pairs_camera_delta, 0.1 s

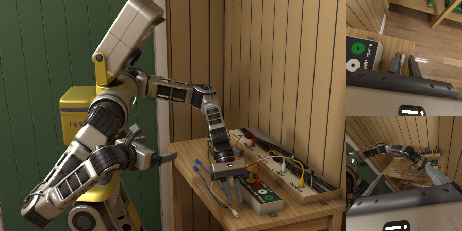R -45 92 1442, 62 -12 78, 76 33 -56, 110. L 196 267 1594, 21 94 -27, -95 13 -27, 23. Base. Camera 872, -3 -94 -35

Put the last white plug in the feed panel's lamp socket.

R: position x=+0 y=+0 z=+0 | L: position x=+0 y=+4 z=+2 rotation rx=+0.0 ry=-0.1 rz=+0.0 | base forward=+0 left=+0 turn_left=+0.0
